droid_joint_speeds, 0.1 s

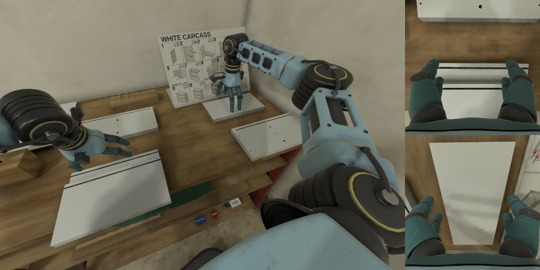R joints 102 60 -99 63 -85 93 -164, 534 -478 50, 0 0 -100, 97 -24 0, 112, tips 19 -72 126, 19 67 129, -19 67 129, -19 -67 129. L joints 123 25 -116 106 -83 62 -26, 501 37 76, 36 -9 -93, -24 -97 0, 112, tips 19 66 131, 19 -66 131, -19 -66 131, -19 66 131. Torso joints 577. Base. Head -35 46. Camera 120 -48 438, 56 -40 -72, -57 -82 0

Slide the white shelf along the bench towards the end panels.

[-0.11, 0.00, -0.01, 0.00, 0.00, -0.12, 0.00, 0.00, 0.000, 0.000, 0.000, 0.000, 0.000, 0.000, 0.000, 0.000, 0.000, 0.000, 0.000, 0.000, 0.00, 0.00, 0.00, 0.00, 0.00, 0.00, 0.00, 0.00, 0.000, 0.000, 0.000, 0.000, 0.000, 0.000, 0.000, 0.000, 0.000, 0.000, 0.000, 0.000, 0.000, 0.000, 0.000, 0.00, 0.00, 0.00]
